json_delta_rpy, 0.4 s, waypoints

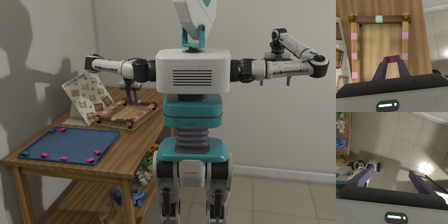R 310 -429 1076, 0 0 -100, 0 -100 0, 128. L 524 394 872, 28 -5 -96, -16 -99 0, 33. Base. Camera -1459 -46 1623, 92 10 -38, 10 -99 -3

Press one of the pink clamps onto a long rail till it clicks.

{"right": {"position": {"x": 0.3, "y": 0.1, "z": 0.4}, "rotation": {"roll": 0.1, "pitch": 0.0, "yaw": 0.0}}, "left": {"position": {"x": 68.4, "y": -73.5, "z": 0.7}, "rotation": {"roll": 0.1, "pitch": -0.1, "yaw": -7.7}, "grip": 0.00}}
